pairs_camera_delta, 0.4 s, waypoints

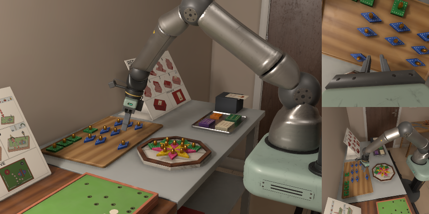R -137 73 1383, -27 92 28, 4 -27 96, 26. Camera 526, 1 -96 -28

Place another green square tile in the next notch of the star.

position x=-132 y=-26 z=+81 rotation rx=-0.2 ry=+17.8 rz=+4.5
